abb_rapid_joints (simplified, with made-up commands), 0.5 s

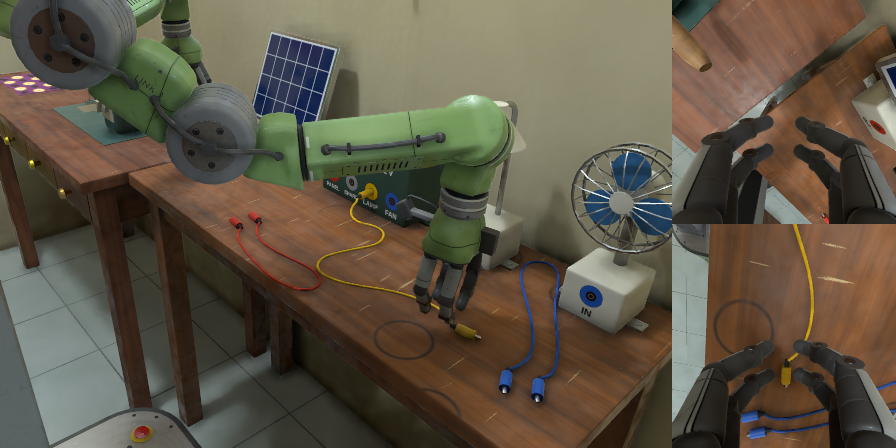R joints 37 -8 46 58 140 121 88, 412 -434 42, -1 4 -100, 97 25 0, 21, tips 19 -18 146, 18 18 147, -18 18 147, -18 -19 146. L joints 23 -27 79 53 136 125 -106, 447 355 135, 6 2 -100, 78 -63 3, 24, tips 18 20 147, 18 -20 147, -18 -20 147, -18 20 146. Torso joints 747. Base. Camera -147 -829 522, 59 66 -47, 76 -66 2
T_ROB_R: MoveAbsJ [36.6,-8.3,46.2,58.3,139.9,121.4,87.6], v10, fine, tool0;
T_ROB_R: g_MoveTo 20.5;
T_ROB_R: Set_thumb [18.8,-18.3,146.3];
T_ROB_R: Set_index [18.4,18.3,146.6];
T_ROB_R: Set_middle [-18.4,18.4,146.7];
T_ROB_R: Set_ring [-18.4,-18.8,146.3];
T_ROB_L: MoveAbsJ [23.3,-27.2,78.6,52.7,136.1,125.2,-106.0], v10, fine, tool0;
T_ROB_L: g_MoveTo 23.5;
T_ROB_L: Set_thumb [18.4,19.7,146.6];
T_ROB_L: Set_index [18.4,-19.9,146.7];
T_ROB_L: Set_middle [-18.4,-19.9,146.7];
T_ROB_L: Set_ring [-18.4,19.8,146.4];
Set_torso [747.4];
Set_base [0.0,0.0,0.0];

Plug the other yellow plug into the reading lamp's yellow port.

T_ROB_R: MoveAbsJ [36.2,-6.0,41.4,56.7,143.0,115.5,89.9], v60, fine, tool0;
T_ROB_R: g_MoveTo 10.0;
T_ROB_R: Set_thumb [18.8,-12.5,144.9];
T_ROB_R: Set_index [18.4,9.9,144.0];
T_ROB_R: Set_middle [-18.4,8.8,144.1];
T_ROB_R: Set_ring [-18.4,-10.6,144.2];
T_ROB_L: g_MoveTo 24.1;
T_ROB_L: Set_thumb [18.4,19.6,146.6];
T_ROB_L: Set_index [18.4,-20.3,147.3];
T_ROB_L: Set_middle [-18.4,-20.3,147.3];
T_ROB_L: Set_ring [-18.4,19.6,147.0];
Set_base [-0.1,-0.1,0.0];
